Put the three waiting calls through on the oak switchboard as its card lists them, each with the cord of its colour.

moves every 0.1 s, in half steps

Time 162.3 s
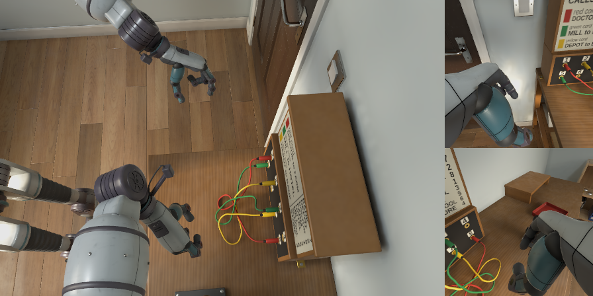C568 R485720280540589521533507406018t524531633i525585635m508554593e447643188 L483724385514589457405500469047t522488653i521396654m509446593e366655475

R479476496e495466496 L474476504501492502500
R496494500499498503500
hold
hold
hold
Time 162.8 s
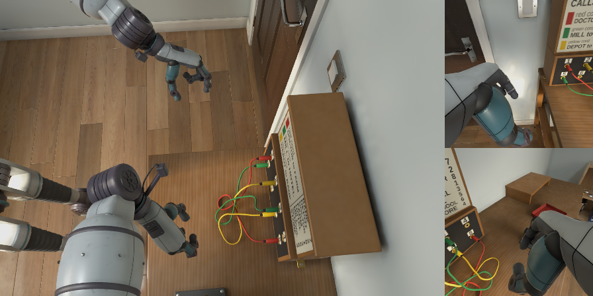C568 R484719279539590521535507407018t524531633i525585635m508554593e446639187 L481723385515589457405500467047t522488653i521396654m509446593e363652476

hold
R497496499 L497498499
L499498498
hold
R500500500
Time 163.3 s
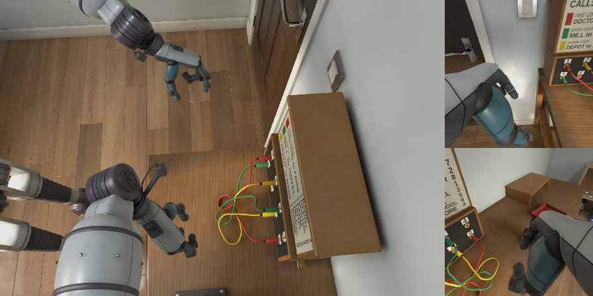C568 R484718279539590521535507407018t524531633i525585635m508554593e446639187 L481722385515589457405500467047t522488653i521396654m509446593e363652476

hold
hold
hold
hold
hold
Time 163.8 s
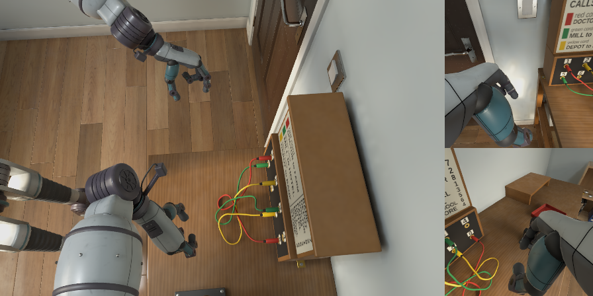C568 R483718279539590521535507407018t524531633i525585635m508554593e446639187 L481722385515589457405500467047t522488653i521396654m509446593e363652476

hold
hold
hold
hold
